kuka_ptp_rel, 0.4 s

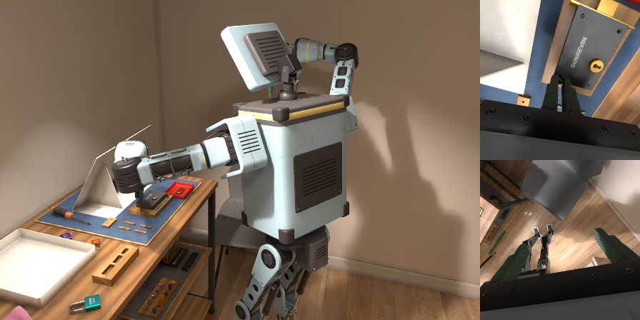R joints -16 137 32 92 131 -86 24, 435 -362 1260, 0 0 -100, 0 -100 0, 110. L joints 69 66 -69 101 -104 84 163, 431 406 936, 2 0 -100, -76 -65 -1, 8. Torso joints 508. Base. Camera -921 972 1728, 71 -58 -40, -62 -79 3

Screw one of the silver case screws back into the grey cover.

L: PTP_REL {A1 -0.04, A2 -0.19, A3 -0.12, A4 0.09, A5 -0.58, A6 0.11, A7 0.31}
L: GRIP(0.2)
